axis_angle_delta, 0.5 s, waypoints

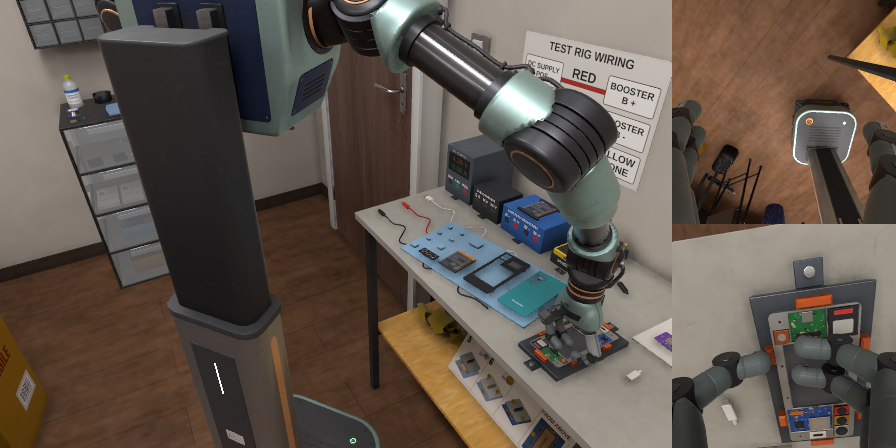R 143 -602 37, 0 0 -100, 69 73 0, 16, tips 0 -19 131, 12 16 131, -12 13 130. L 540 306 251, 0 0 -100, 0 -100 0, 126, tips 0 75 145, 12 -74 147, -12 -74 147. Base. Camera -626 -538 775, 74 41 -54, 45 -89 -6

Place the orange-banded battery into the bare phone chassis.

right position: 0.2 0.4 0.4; rotation: 0.86 0.23 0.45 0.1; gripper: 3.4; thumb: 0.0 -1.0 -0.1; index: 0.0 1.2 0.0; middle: 0.0 1.4 0.1
left position: 0.0 0.0 0.0; rotation: -0.74 -0.67 -0.01 0.1
base: 0.0 0.0 0.0
